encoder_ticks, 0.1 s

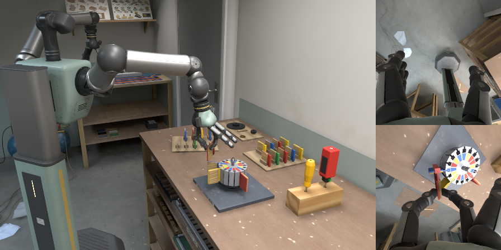R joints 58 142 -77 97 -71 17 144, 30 -761 189, 2 -17 -98, -2 -98 17, 3, tips 0 -9 145, 23 104 128, 0 11 147, -23 104 128. L joints 141 12 -144 64 -84 60 -149, 606 239 375, 0 0 -100, 0 -100 0, 126, tips 0 76 145, 23 -74 147, 0 -74 147, -23 -74 147. Torso joints 731. Base. Camera -987 -1121 678, 86 38 -35, 40 -92 -1
2704,3666,1170,3153,1242,2237,3688,3,0,-9,145,23,104,128,0,11,147,-23,104,128,3648,2180,404,2778,1095,2732,348,126,0,76,145,23,-74,147,0,-74,147,-23,-74,147,731,0,0,2048

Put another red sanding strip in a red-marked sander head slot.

2692,3630,1145,3033,1221,2240,3775,0,0,3,139,23,103,128,0,-4,140,-23,103,128,3647,2180,404,2778,1095,2733,347,126,0,76,145,23,-74,147,0,-74,147,-23,-74,147,731,0,0,2048
